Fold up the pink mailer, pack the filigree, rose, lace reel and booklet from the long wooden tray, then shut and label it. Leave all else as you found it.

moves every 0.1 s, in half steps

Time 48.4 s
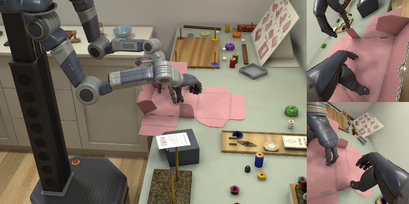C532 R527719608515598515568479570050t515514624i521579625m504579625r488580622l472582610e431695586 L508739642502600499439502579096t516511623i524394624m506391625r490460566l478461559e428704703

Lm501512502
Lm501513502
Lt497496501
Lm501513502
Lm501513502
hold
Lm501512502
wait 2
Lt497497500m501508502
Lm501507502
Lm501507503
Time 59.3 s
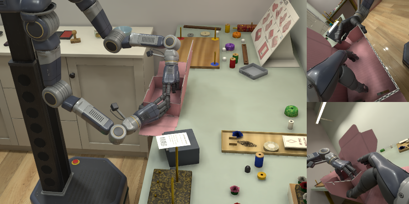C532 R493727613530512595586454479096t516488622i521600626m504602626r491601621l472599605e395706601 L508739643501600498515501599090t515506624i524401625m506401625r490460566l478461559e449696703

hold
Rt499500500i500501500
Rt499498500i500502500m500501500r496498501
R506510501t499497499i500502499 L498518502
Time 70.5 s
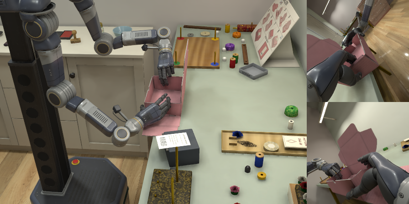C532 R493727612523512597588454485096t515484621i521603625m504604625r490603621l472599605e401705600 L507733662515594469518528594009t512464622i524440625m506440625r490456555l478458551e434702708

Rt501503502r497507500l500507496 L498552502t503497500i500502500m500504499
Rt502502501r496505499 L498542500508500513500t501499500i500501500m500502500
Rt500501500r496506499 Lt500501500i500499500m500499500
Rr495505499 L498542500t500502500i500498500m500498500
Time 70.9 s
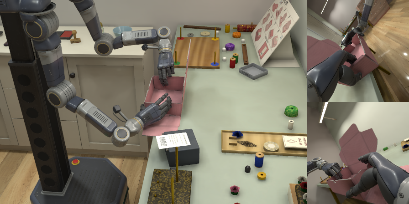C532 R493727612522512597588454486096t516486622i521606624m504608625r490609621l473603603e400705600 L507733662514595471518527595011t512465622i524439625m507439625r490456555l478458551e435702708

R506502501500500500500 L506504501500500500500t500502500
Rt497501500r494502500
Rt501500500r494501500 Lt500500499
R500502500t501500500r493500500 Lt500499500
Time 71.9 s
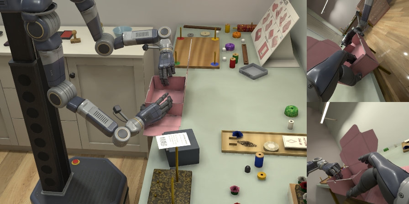C532 R494727612523512597587452486096t515487622i521606624m504608625r488609621l472604603e400705600 L508733662514595471518526595013t512466623i524438625m507438625r490456555l478458551e434702708

R504504501501500510500 L496510499509500511500
R504506501500498512500r495498501 L494510499514500516500t500506500i500494500m500492500r500500501l500501501
L494502497518500513500t502510501i500492500m500491500r500501504l500500503
Rr494498500 L497492496519502509500r500503508l500501504
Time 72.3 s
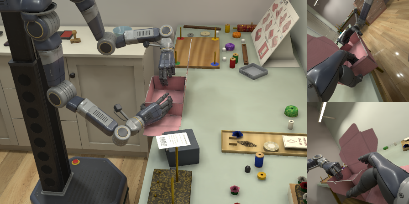C532 R494727612521513597588455486096t515487622i521606624m504608625r489609621l472604603e400705600 L506733663507598481516518597026t513472623i524432625m507431625r490457557l478458553e438701708

L499482496520502505500t502507501i500496500l501502506
Rr493498500 L501478496516500504500r500503506
L500486498510500501500t501502501l500501502
Rr492499500 Lr500500502l500500502
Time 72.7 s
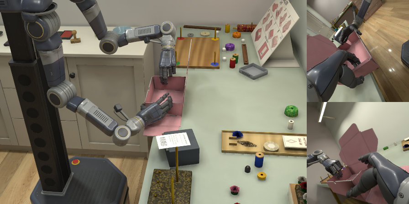C532 R494727612522513597588455486096t516487622i521606624m504608625r489608621l472604603e400705600 L507730662505599491517508598033t514477624i524429625m507429625r490461564l478460557e441699708

L498500500500500500500r500499502
hold
Rr492499501
Ll501501501
hold
Rr492498501
R502508500 L500500500
hold
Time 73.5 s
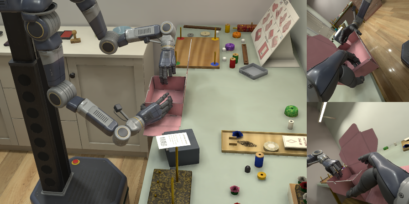C532 R494727612522513597588455486096t516487622i521606624m504608625r488608621l472604602e400705600 L506730662505599490517509598033t515477624i524429625m507429625r490460566l479461560e441699708

Rr491498500
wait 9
Rr492499501
hold
hold
hold
hold
Rr491498500
hold
hold
hold
Rr492499500
hold
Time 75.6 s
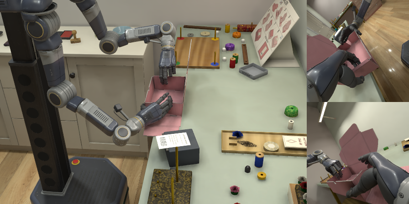C532 R494726612521513597588455486096t516487622i521606624m504608625r487608621l472604602e400705600 L506730662505599490517509598033t515477624i524429625m507429625r490460566l479461560e441699708

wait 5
Lm499500500
hold
hold
hold
Li499501501
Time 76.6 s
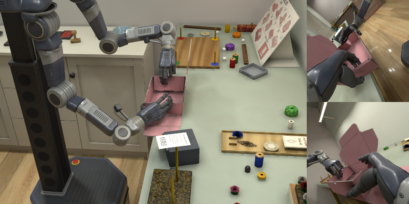C532 R494727612521513597588455486096t516487622i521606624m504608625r487608621l472604602e400705600 L506730662505599490517509598034t515478624i524428625m506428625r490460566l479461560e441699708

hold
hold
Lt500499500i500503500m501501500
R504510499 Lt500495500i500502499m501505500
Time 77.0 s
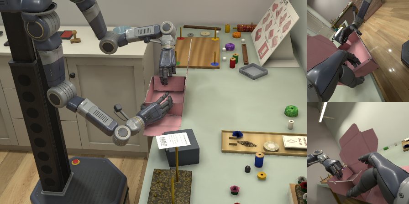C532 R494727612522513597588455486096t516487622i521606624m504608625r487608621l472604602e400705600 L506730662504599490517509598034t515478624i523429626m506428625r490460566l479461560e441699708

R508510499 L500502498502500498500
R508512499 L503506496510498487500t500495500m500503500
R508512499 L503510492517496476500t500495500i500501500m500500499
R508512497t499501501 L503512490520496470500t500495500
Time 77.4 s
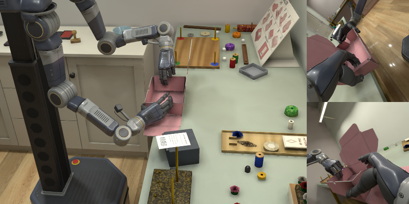C532 R494727612521513597588454487096t516486622i521606624m504608625r488607621l472604602e401705600 L507731662514599497516501599026t515472624i523430625m507432625r490460566l479461560e438700708

Rt498501501 L506512489522496469500t500496500i501500500
L508514489522496469500t500496500
Rt498503501r490499501 L505512491520496470500t500496499i500503500m500502500
Rt498504501 L503506496506498483500t501484494i499508498m499507498r500500498l500500498
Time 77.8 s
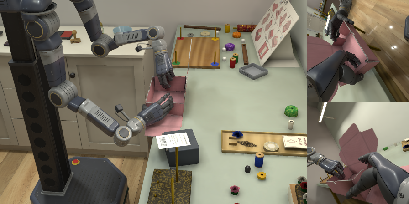C532 R495727612521513597588454487096t515485622i521606624m504608625r488608621l472604602e401705599 L509733660536592514510482598023t515469625i524431625m507431625r490460566l479461560e431703707

R504510501 L502502500495502495500t503473489i498514497m499512496r500500497
L504500503488504500500t503470487i498514496m499512495l501500497
Rt499502501 L502498502488504502500i498513496m500510496r500500497
Rr491499500 L500498502488504502500r500500497l501499497
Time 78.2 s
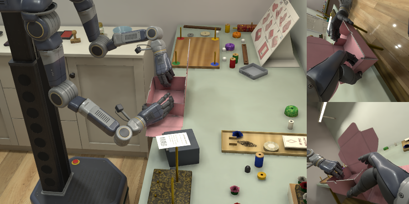C532 R495727612522513597588455486096t514488623i521606624m504608625r486608622l472604602e401705599 L509733661538592507512487599006t515458621i523437624m506438623r490460563l479461557e429703707

Rt501500500 L498498502486504502500t503481491i499512496m500510496
Rt501500500r492499499 L498496502483504504500t503482492m499510496r500500497l500500498
Rt501499500r493499499 L500496502481506506500m499511496r500500497l500500498
L499496504481506506500t502482492i498512496l500500498
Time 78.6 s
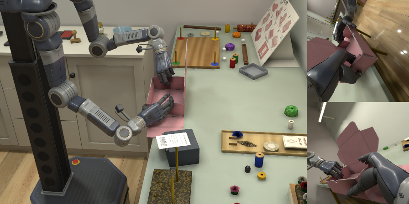C532 R495727612521513597588455486096t515488623i521606624m504608625r486608621l472604602e401705599 L509733661535593495515499599004t516457621i524438624m506439623r490460560l479461554e428704707

L501496504481506506500
L501496504481508506500t502482492i498513495m499513494r500499498l500499498
Rr494500500 L499496504481508506500
Rt501500500 L499498504479506507500
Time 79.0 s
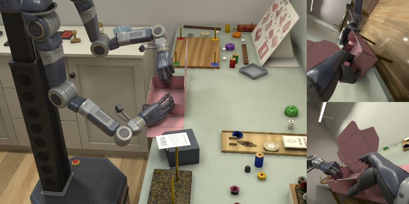C532 R495727612522513597588455486096t515486623i521606624m504608625r486608621l472604602e401705599 L509732662531593480520514597003t515456621i524438625m506438624r490459557l479460552e430703708

Rr494499501 L499498504479506507500t502483493i498514495m500514493r499499499l500499499
L501496506481506506500
Rr494499501 L501496506483506506500
L499498504487504504500t502485493i497515494m499515492r500498499
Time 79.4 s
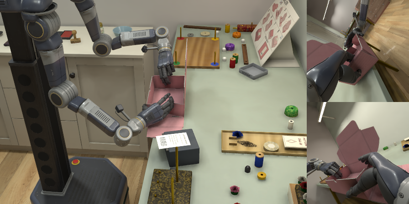C532 R495727612522513597588455486096t515486622i521606624m504608625r487608621l472604602e401705599 L509732662526590466524529593003t515455621i524437625m507437625r490458557l478459551e432702709

hold
hold
hold
R502508500t500502500i500499500r498495501l500499501 L499504496505490507500t502490496i498511496m499511494
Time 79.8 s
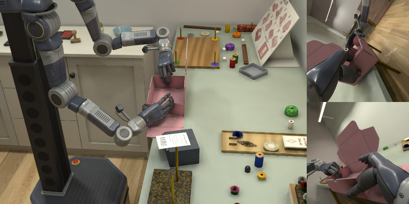C532 R495727612522513597588455486096t516486622i521606624m504608625r487608621l472604603e401705599 L510732662525590465523530593003t515455621i524437625m507437624r490457556l478459551e432702709

R504506501t500506502i500497501m500499500r500496500 L499512490510482513500t501493498i498510497m499510495
R506506501t500511503i500494502m500497501 L499518490509490521500t501495499
R506504499t500514504i500495502m500496501 L501522494505500525500t501495499i499507497
Rt500513503r498495501l500498501 L503528496503504521500t502495499i500506498
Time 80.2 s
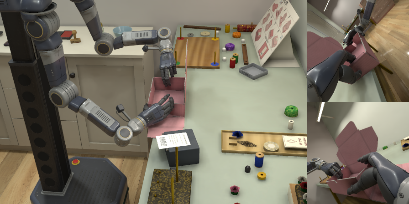C532 R496727612522513597589456486091t515496625i521599626m504605625r489606621l472603603e402705599 L509734661515594470514528595005t514458622i523439625m507438624r490457555l478459551e434702709

Ri500496501m500495501r498491501l500495503 L502538498504504515500i500505498m499508496
Rt500503501i500499500m500497500 L502548498t502491497i500504499m499504499
Rt500499500i500501500 L500554498t502491497
Rt501497499r499496501 L500554498m500504498
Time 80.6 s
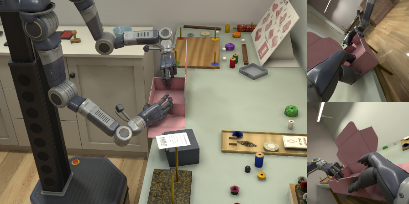C532 R495727612521513597589457486087t514497626i521598627m504601626r488599621l472598606e402705599 L509734661515594469515529595005t514458622i524438625m506438625r490457556l478458551e436701709

Rt501497499i500502499m500501500 L501554496t502493498m500504498
hold
Rt500494499i500505499m500502500r499505500l500504498 Li499504498
Rt500495499r499506500l500505497 L501554496508500515500
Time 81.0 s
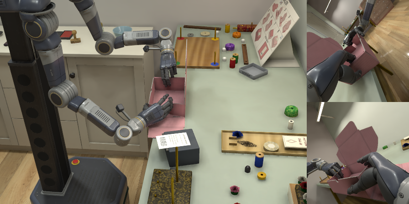C532 R495727612521513597589457486092t515493624i520598627m504602626r488601622l472600605e403705599 L509734661515594469515529594005t514457622i523438625m506437625r490456556l478458551e436701709

Rr499506500 L501546494
R508502499r498504500l500502499 L499520490510496513500
R506500501 L499502490512496514500
R495500507502504502500 L497500496509502511500
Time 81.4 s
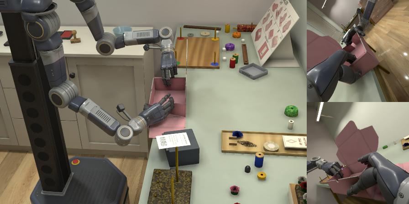C532 R496727613522513597589457486096t515491624i521601626m504603626r488605622l472602604e402705599 L510733661512596474513525596005t514458622i523438625m506437625r490457556l478459551e436701709

R484500514502506500500 L491500505503506506500
R475500519500506500500r498501499 L488502515501506504500
R477498519500506500500 L486498514505506505500t501496498i500504499m500504498
R486498512r499499500 L491484509519504507500t500499500i500502500m500501500
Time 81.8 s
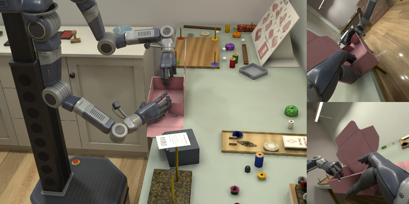C532 R493727616526513596589458482096t515491624i521601626m504603626r487607621l472603603e394706601 L508733663508597476516522596006t515457622i524436625m506437625r490457555l478459551e437701709

Rr500498500 L496474501525504507500t500502500i500499500m500499500
Rr500497501 L500482498518502504500t500503500i500498500m500498500
Rr500496501 Lt500504500i500497499m500497499
Lt500508501i500495500m500495500r500501501l500500501
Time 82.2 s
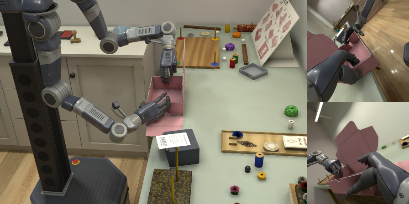C532 R493727616526513596589458482096t515491624i521601626m504603626r487604622l472603603e394706602 L508730663505599487517512598012t515461622i524434625m506434625r490457556l478459551e441699709

Lt500515501i500493500m500494500r500502503l500501503
Lt500514502i500496501r500504505l501503504
Lr500502506l501502505
R498500498 Lt500505501l500501503
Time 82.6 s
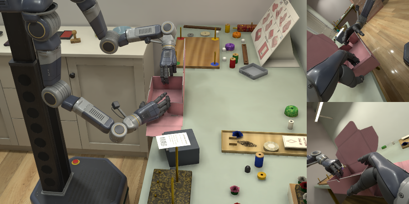C532 R493727616526513596589458482096t515491624i521601626m504603626r487604622l472603603e394706602 L508730663505599487517512598032t514476624i524429626m506429625r490460562l479461556e441699709

R496500497 Lr500501503l500500502
Lr500500502l500500502
Lt501501500r500500502
Lr500500502l501500502
L498498500t501502500i500499500m500499500r500500502l501500502
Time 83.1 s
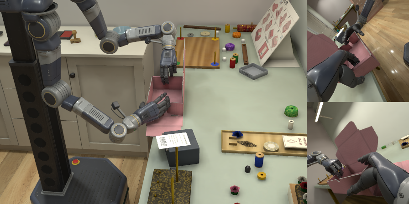C532 R492727616526513596589457482096t515491624i521601626m504603626r487603622l472603603e394706602 L508730663505599487517512598034t515478624i524429626m506429625r490460565l479461558e441699709

R498490498 L500478498t500510500i500491500m500490500
R499478496 L501448496t500518500i500482500m500482500l500500501
R495470475492496503500r500501500 L501430494t500524500i500476500m500476500
R492470451479492505500 L503430494t500520500i500480500m500481500
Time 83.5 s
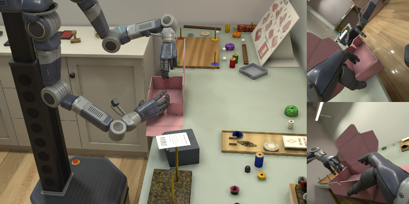C532 R492723612524517596590458485096t515491624i521601626m504603626r487604622l472603603e393706602 L508719662506599487517512598075t515498625i524408626m506408625r490460566l479461560e444698709

R495470435473492506500 L503452496
R495472433473492508500 L500480498
R494482453481492506500
R496492481492496503500 Lm500499500
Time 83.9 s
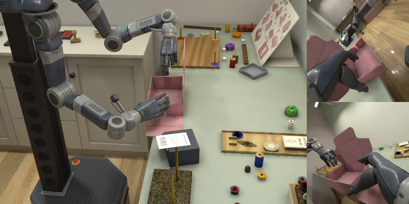C532 R491719600518533593592461497096t515491624i521601626m504603625r487604622l472603603e399705600 L509714662505599487517512598090t515506625i524401626m506401625r490460566l479461560e446697709

hold
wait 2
R498500502
hold
Rt500499500i501502499m500501500r500496500
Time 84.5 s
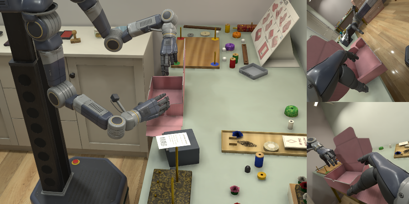C532 R491719600517534592592461497096t515491624i521601626m504603625r487604622l472603603e400705600 L509715662505599487517512598090t515506625i524401626m506401625r490460566l479461560e446697709

Rt500498500i502503499m501502500r500477498l501487505 L498498502
Rt500498500i503504499m502502500r502444478l504458503
Rt500498499i502506498m502502499r503442453l507438480
Rm501502500r502463448l506451455
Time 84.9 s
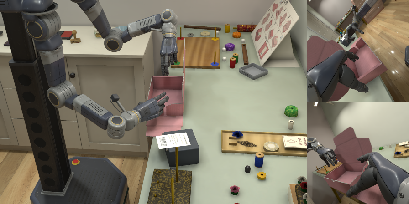C532 R491719600517534592592461497096t515488623i523604625m506605625r489543590l478549598e399705600 L509714662505599487517512598090t515506625i524401626m506401625r490460566l479461560e446697709

Rr500489466l502477456
Rr501499487
Rr500501497l500501494
Rr501500498l501500498
Rl501500498
hold
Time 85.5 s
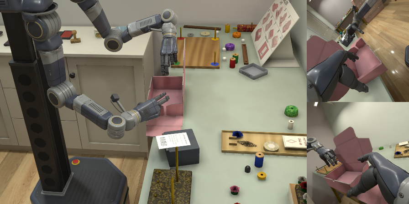C532 R491719600517534592592461497096t515488623i523604625m506607625r490540566l479538561e399705600 L509714662505599487517512598090t515506625i524401626m506401625r490460566l479461560e446697709

hold
Rl500501499
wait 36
R495494489487498492500t500512502i501493501m500493500 L498498457509492505500
R495492479474496486500t500518502i501488501m500488500 L497500417519484511500
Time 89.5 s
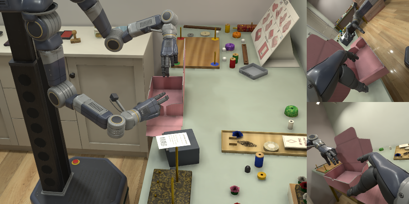C532 R490719599518540590591458501093t515493624i524600626m506603626r490540566l479539560e400705600 L508714656503600492513508599090t515506625i524401626m506401625r490460566l479461560e447696708

R494496473468496484500m500489500 L496518413519484509500
R493502475468496484500t500512500m500489500 L497542429513488506500
R493502479468496484500t500511500i500494499m500488500 L500568456506492503500
R490504481468494486500t500506500i500491500m500488500 L501582480
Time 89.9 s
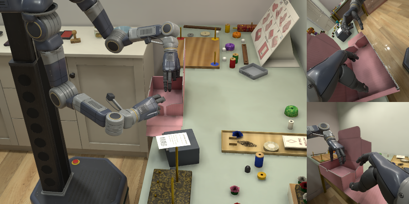C532 R489720593521558579585449515063t515511625i524590626m506588626r490540566l479539560e402705599 L508726643499600501504499600090t515506625i524401626m506401625r490460566l479461560e449695702

R490504481468494486500t500506500i500490500m500489500 L499580494
R491506479468496484500i500496500m500495500 L498566500
R491506479468496484500t500502500i500496500m500497500 L498554502
R490506481470496486500i500499500 L498542502
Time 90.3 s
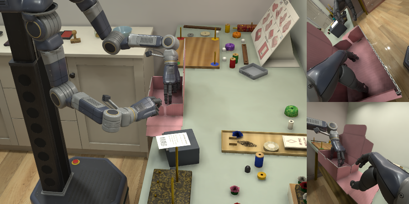C532 R488722587526573563578445531052t515514625i524582626m506580626r490540566l479539560e402705598 L509739642499600499504501600090t515506625i524401626m507402625r490460566l479461560e446697702

R490506481470494486500t501506499i499496499m500495499r500501499l500500499 L498524502
R492510481468494486500t500501500i500499500m500499500r499500500l501500500
R494512483468496484500t500499500i500498500
R490518487470496486500r500500501 Li500500499m499498502
